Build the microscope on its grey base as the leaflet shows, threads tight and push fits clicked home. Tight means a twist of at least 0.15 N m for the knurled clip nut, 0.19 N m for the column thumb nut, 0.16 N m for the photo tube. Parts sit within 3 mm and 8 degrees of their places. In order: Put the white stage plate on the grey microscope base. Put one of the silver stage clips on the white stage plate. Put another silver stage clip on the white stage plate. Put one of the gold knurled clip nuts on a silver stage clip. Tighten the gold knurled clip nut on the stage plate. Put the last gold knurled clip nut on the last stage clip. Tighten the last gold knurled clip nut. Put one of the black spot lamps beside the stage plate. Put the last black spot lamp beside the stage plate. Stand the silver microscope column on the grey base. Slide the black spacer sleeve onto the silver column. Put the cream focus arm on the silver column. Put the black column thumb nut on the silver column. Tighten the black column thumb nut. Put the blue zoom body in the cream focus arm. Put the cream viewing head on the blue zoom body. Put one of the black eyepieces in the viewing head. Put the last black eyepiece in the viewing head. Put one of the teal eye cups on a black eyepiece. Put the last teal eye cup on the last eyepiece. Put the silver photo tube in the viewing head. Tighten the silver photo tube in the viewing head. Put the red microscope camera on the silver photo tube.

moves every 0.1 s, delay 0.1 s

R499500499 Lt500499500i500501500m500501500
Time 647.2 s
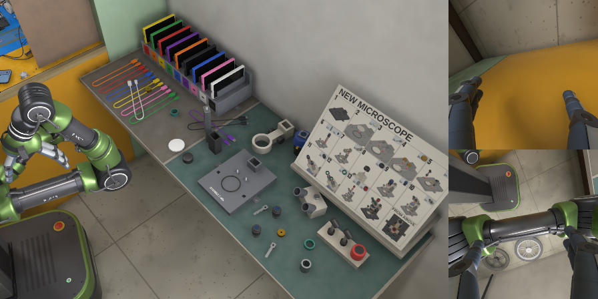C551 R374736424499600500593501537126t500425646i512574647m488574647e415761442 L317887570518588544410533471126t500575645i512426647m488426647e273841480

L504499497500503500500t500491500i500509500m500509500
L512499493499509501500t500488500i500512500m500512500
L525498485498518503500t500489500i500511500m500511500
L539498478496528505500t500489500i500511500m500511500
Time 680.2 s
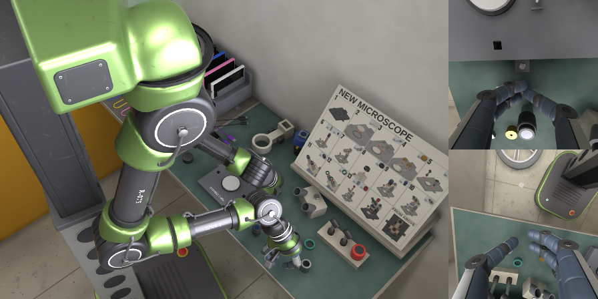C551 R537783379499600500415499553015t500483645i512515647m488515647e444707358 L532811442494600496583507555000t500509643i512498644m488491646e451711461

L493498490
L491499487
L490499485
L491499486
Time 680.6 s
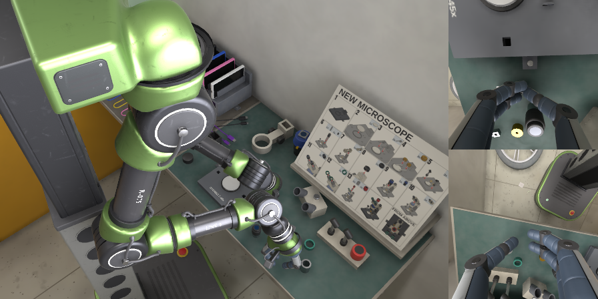C551 R537783379499600500415499553015t500483645i512515647m488515647e444707358 L531810439494600496583507555000t500509643i512498644m488491646e450711460

L493500489
L495502493
hold
hold
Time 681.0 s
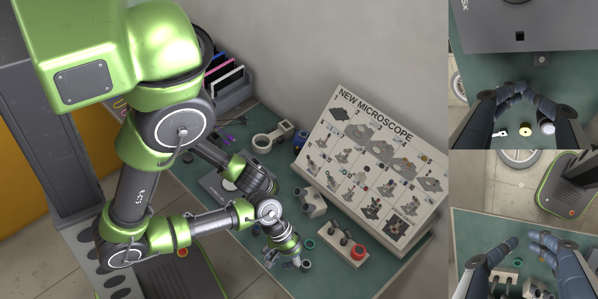C551 R537783379499600500415499553015t500483645i512515647m488515647e444707358 L528811435494600496583507555000t500509643i512498644m488491646e449711460

hold
L499499500
L499498500t500499500i500497501m500502499
Lt500506502i500490502m500496500
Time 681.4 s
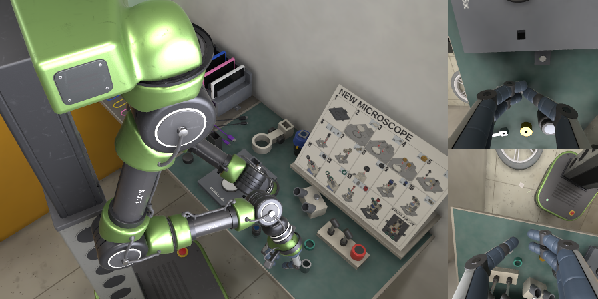C551 R537783379499600500415499553015t500483645i512515647m488515647e444707358 L528811435494600496583507555000t500509643i512498644m488491646e449711459

L499497500t500510502i500485502m500491500
L499495500m500491501
L499491500t500506501
L499483501500497500500i500497501
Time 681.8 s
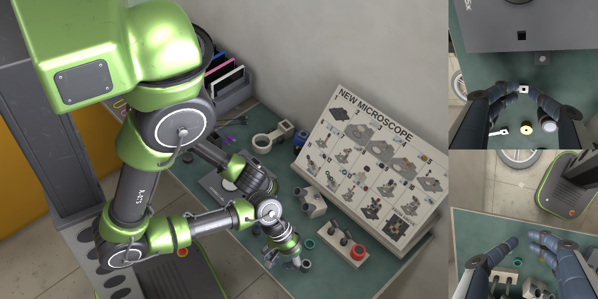C551 R537783379499600500415499553015t500483645i512515647m488515647e444707358 L528810435494600496583507555017t500518645i512484646m488484646e449711460

L498475502499491500500
L496470505498477500500
L494469507496462501500
L494474506496452501500
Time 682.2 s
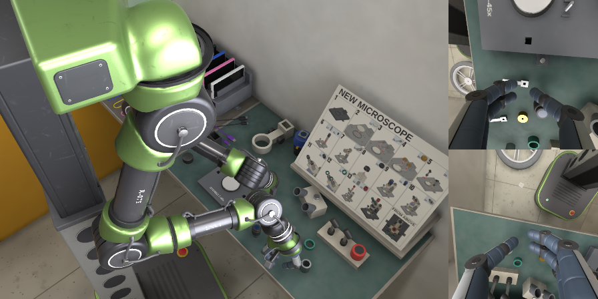C551 R537783379499600500415499553015t500483645i512515647m488515647e444707358 L528802436495600494573508568020t500519645i512482647m488482647e445712461

L494481504496447502500
L496489501497446502500
L497495500499445503500
L499505497501446503500
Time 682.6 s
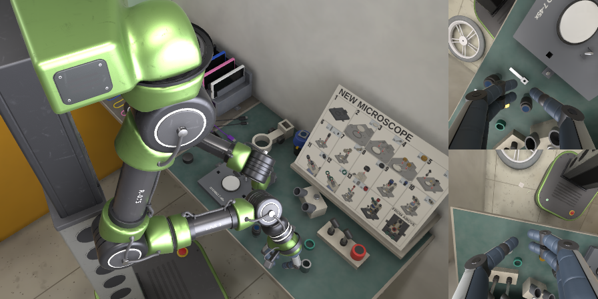C551 R537783379499600500415499553015t500483645i512515647m488515647e444707358 L526796437500599487512513598020t500519645i512482647m488482647e449711460

L500512495503447503500
L501517493504454503500
L502518494505463502500
L502515495504475501500
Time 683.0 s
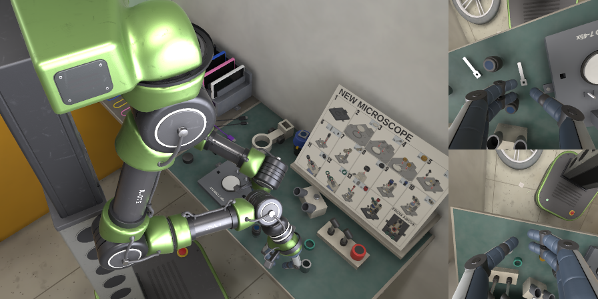C551 R537783379499600500415499553015t500483645i512515647m488515647e444707358 L527800435503599491462510592020t500519645i512482647m488482647e457708457

L501510497503485501500
L500505499501492500500
L499502500500497500500
hold
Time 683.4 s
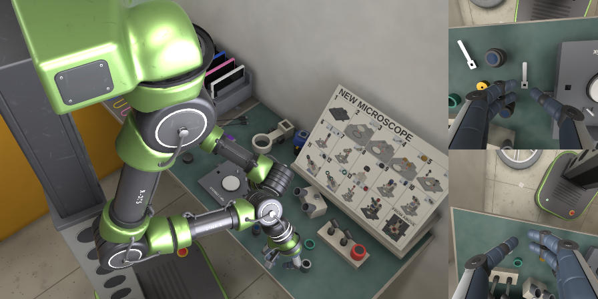C551 R537783379499600500415499553015t500483645i512515647m488515647e444707358 L527803434504600495445507583020t500519645i512482647m488482647e466705453

hold
L499499500
hold
L499501500500498500500
L498505500500496500500
L499511500500495500500
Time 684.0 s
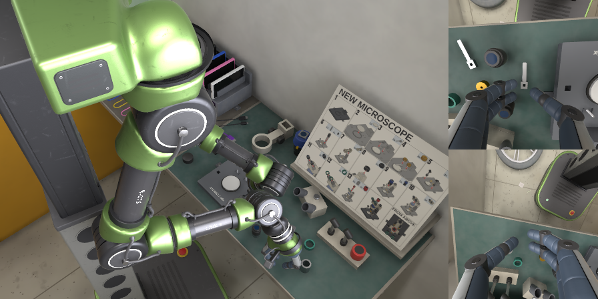C551 R537783379499600500415499553015t500483645i512515647m488515647e444707358 L527804434504600494444507583020t500519645i512482647m488482647e466704453

L499517500500496500500
L499518500
L499515501
L498509501
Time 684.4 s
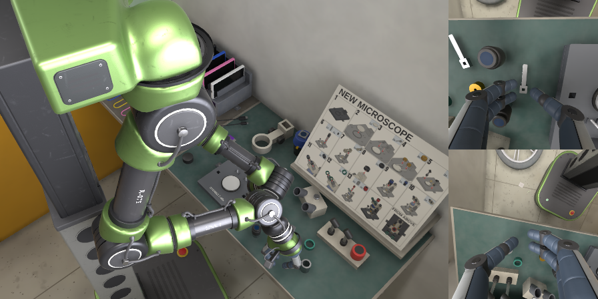C551 R537783379499600500415499553015t500483645i512515647m488515647e444707358 L527809434504600495441507580020t500519645i512482647m488482647e471702451

hold
hold
hold
hold
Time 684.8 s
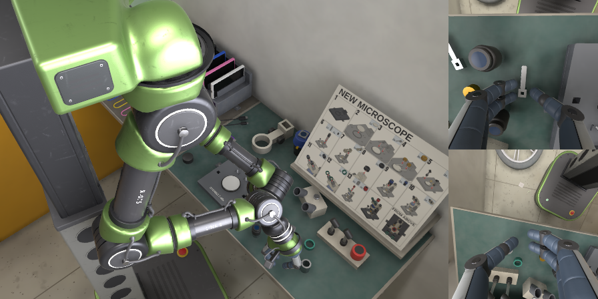C551 R537783379499600500415499553015t500483645i512515647m488515647e444707358 L527811434504600495441506580020t500519645i512482647m488482647e473700450

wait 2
Lt500496500i500506500m500505500
hold
Lt500495500i500506500m500506500
Lt500495500i500506500m500506500
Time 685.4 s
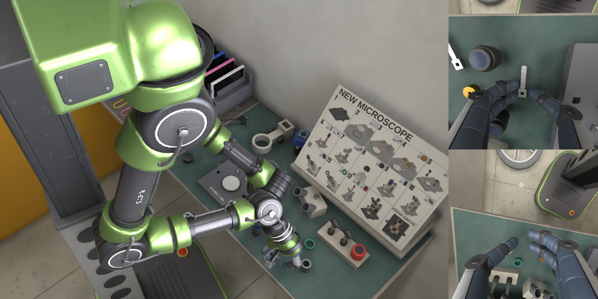C551 R537783379499600500415499553015t500483645i512515647m488515647e444707358 L527811434504600495441507580013t500516645i512487647m488486647e474700450

Lt500495500i500506500m500506500
Lt500495500i500506499m500506499
L499500500500499500500t500497499i500503499m500503499
Lt500495498i500504498m500504498
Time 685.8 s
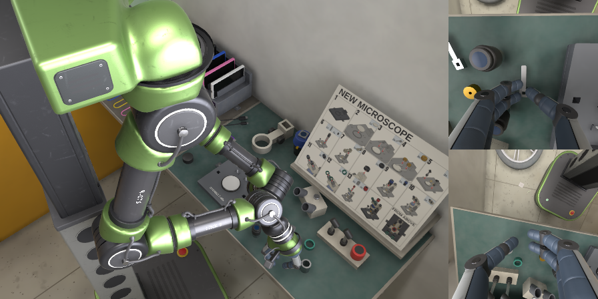C551 R537783379499600500415499553015t500483645i512515647m488515647e444707358 L527811434504600495441507580003t500512646i512492647m488491647e474700450

Lt500494497i500505498m500505498
Lt500494498i500505498m500505498
Lt500495498i500504498m500505498
Lt500495498i500504499m500506498
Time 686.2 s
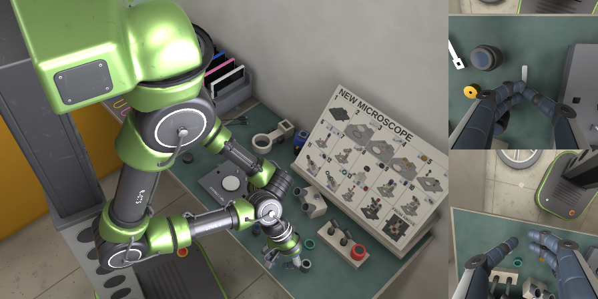C551 R537783379499600500415499553015t500483645i512515647m488515647e444707358 L527811434504600495440507580000t500508644i512495645m488493646e474700450

Lt500494498
Lt500493497i500505498m500507497
R499501502
R499505507502500500500 L498500501t500492496i500506497m500508496
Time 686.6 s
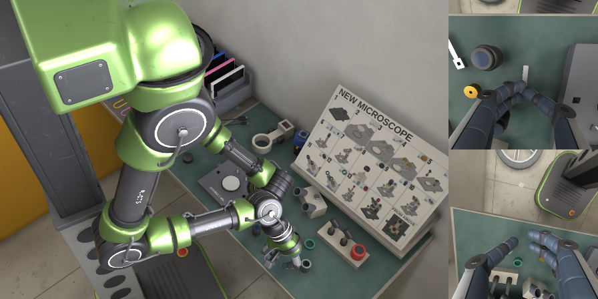C551 R537783379499600500415499553015t500483645i512515647m488515647e444707358 L527811434504600495440507580000t500508644i512496646m488493646e474700450

R499511515504500500500 L499498501t500491496i500507497m500509496
R499521528507499501500 L499494501
R499529539509499502500 L498488502499500500500t500489495i500508496m500511496
R499535547508500503500 L494480511496500500500
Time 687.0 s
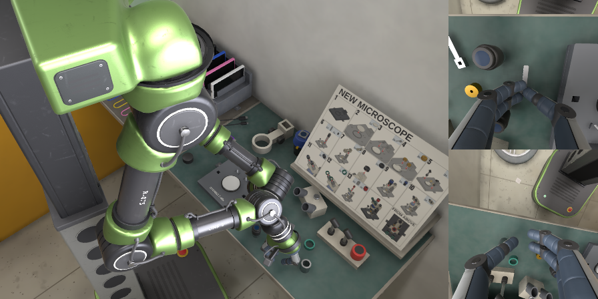C551 R537788385499600505415496553015t500483645i512515647m488515647e446708357 L527810434504600495440507580000t500508644i512496646m488493646e473700450

R498537549506500503500 L489472523494500499500t500488494i500509496m500512495
R498532544501500503500 L483468539494499499500
R497525536496500502500 L480467551t500486493i500510495m500513494
R498516525494500501500 L478475559499498499500
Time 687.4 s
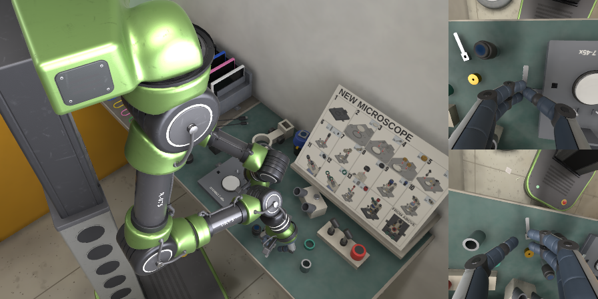C551 R536801402495599509415491552015t500483645i512515647m488515647e461712358 L523799445505599488440512579000t500508644i512496646m488493647e454710461

R498510514494500501500 L479485560501498498500t500485492i500511494m500514493
R499505507 L483498551503498499500
L487507538503498499500t500483491i500513493m500516492
L492510523
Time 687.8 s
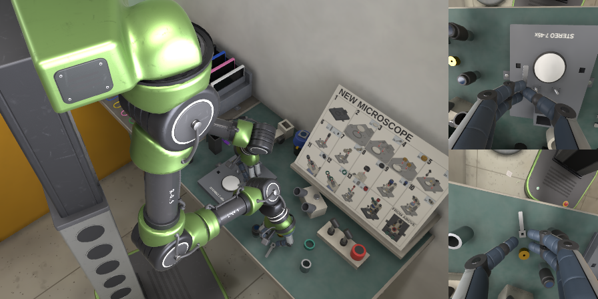C551 R536804406494600504415493553015t500483645i512515647m488515647e465713360 L517796462506599490438512578000t500508644i512496646m488493647e444713467

L495509513502499500500
L497506506
hold
hold
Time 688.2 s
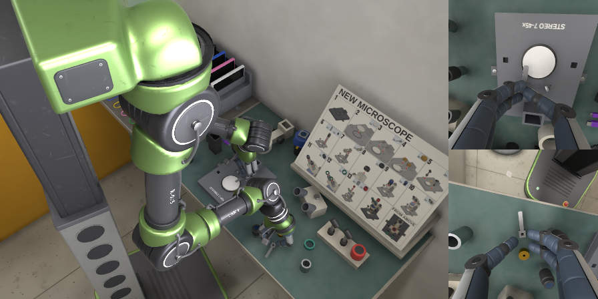C551 R536804406494600504415493553015t500483645i512515647m488515647e466713360 L516799466506599491437511577000t500508644i512496646m488493647e443713468

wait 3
R499500499
R498500499
hold
hold
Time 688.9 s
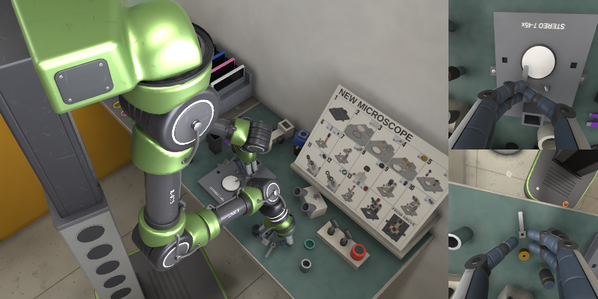C551 R536804406494600504415493553015t500483645i512515647m488515647e466713360 L516800466506599492437510577000t500508644i512496646m488493647e443713468

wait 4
L500501500500499499500
L500503500
L500505500501499499500
L500505500
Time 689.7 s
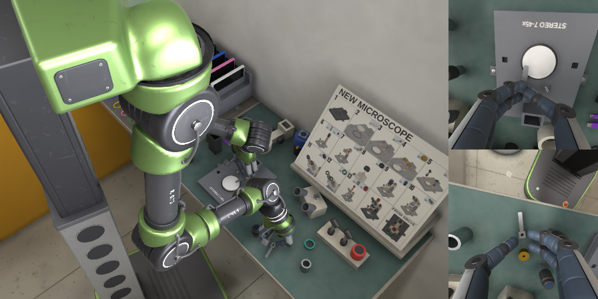C551 R536804406494600504415493553015t500483645i512515647m488515647e465713360 L516801466507599492437511577000t500508644i512496646m488493647e443713468

L500505500
L499505500
L499506500
L499507500
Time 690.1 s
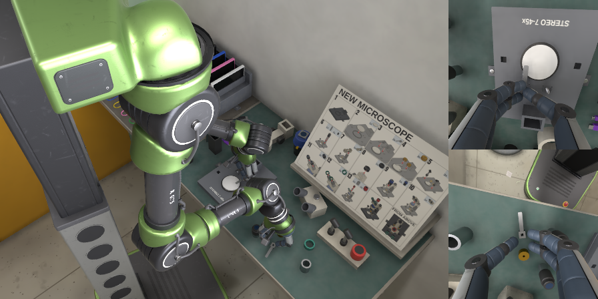C551 R536804406494600504415493553015t500483645i512515647m488515647e465713360 L516802466507599493437510577000t500508644i512496646m488493647e444713467

L499509500
L499509500
L500509500
L500509500
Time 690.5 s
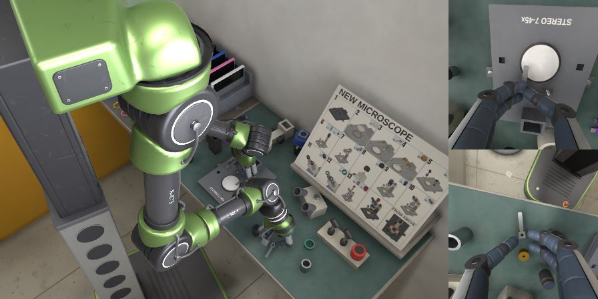C551 R536804406494600504415493553015t500483645i512515647m488515647e466713360 L516804466507599493437510577000t500508644i512496646m488493647e445713467

L500509500
L499509500
hold
L500500500
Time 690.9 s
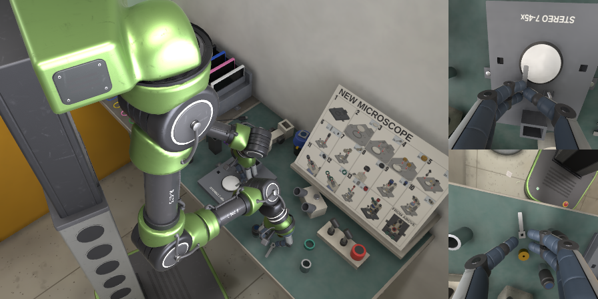C551 R536804406494600504415493553015t500483645i512515647m488515647e466713360 L516806466507599493437510577000t500508644i512496646m488493647e446712467

hold
hold
hold
hold
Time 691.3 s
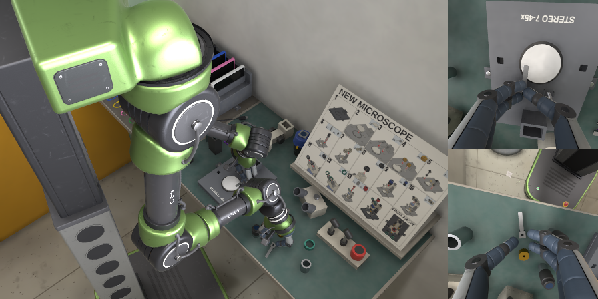C551 R536804406494600504415493553015t500483645i512515647m488515647e466713360 L516806466507599493437510577000t500508644i512496646m488493647e446713467

hold
R499506499
R500512499500501500500 L500499500t500490495i500506496m500509495
R500517499 Lt500501499i500495499m500498498
R500517499 L500498500t500509502i500488501m500491500
R499514499 L500495500t500511502i500487501m500490500
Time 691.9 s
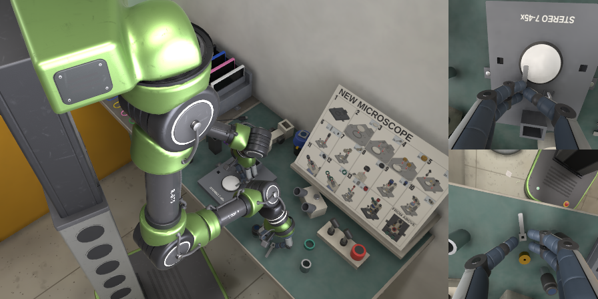C551 R536807406494600504416492553015t500483645i512515647m488515647e467713361 L516806466507599493437510577000t500508643i512496645m488492646e446713467

R499509499 L499493500t500510502m500492501
L498489500t500504501i500496501m500497501
R499501500 L498486500t500501500i500499500
L499486500t500499500
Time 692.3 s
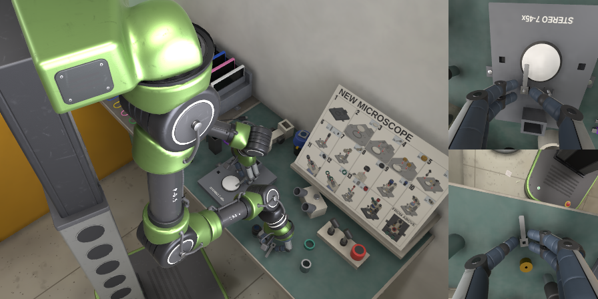C551 R536811405494600504416492554015t500483645i512515647m488515647e468713362 L516803466507599493437510577019t500519646i512483647m488483647e444713467

L499490500
L499494500
hold
hold
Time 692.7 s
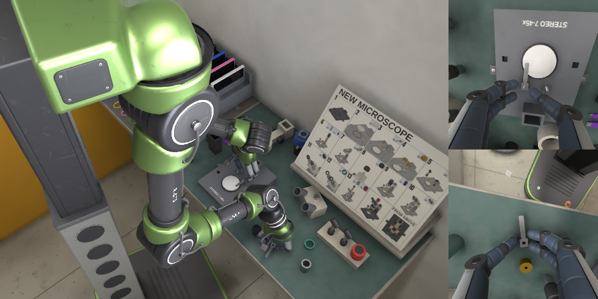C551 R536811405494600504416493554015t500483645i512515647m488515647e468713362 L516800466507599493437510577018t500518646i512484646m488483647e443713468

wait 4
Rt500505500i500495500m500495500
hold
Rt500505500i500495500m500495500
Rt500505500i500495500m500495500
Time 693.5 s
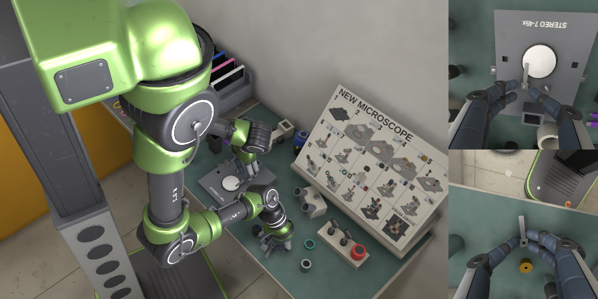C551 R536811405494600504416493554008t500487645i512512647m488512647e468713362 L516800466507599493437510577018t500518646i512484646m488483647e443713468

Rt500505500i500495500m500495500
R499500500t500499500i500494500m500500499
Rt500507497i500494497m500494497
Rt500508496i500494497m500493497
